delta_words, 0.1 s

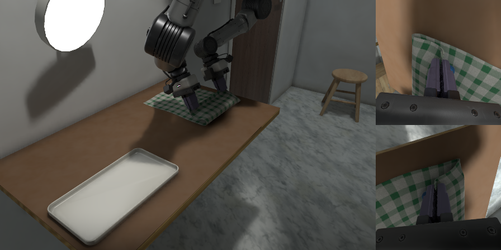R 135 499 1113, 39 87 -30, 69 -49 -53, 3. L 16 498 958, 38 87 -30, -70 48 53, 3. Base. Camera 1308, 0 52 86, 100 0 0

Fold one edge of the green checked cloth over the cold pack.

R left 1 down 2 away 1 tipaway 0 open 13 L left 1 down 3 away 1 tipright 1 open 13 B500500500
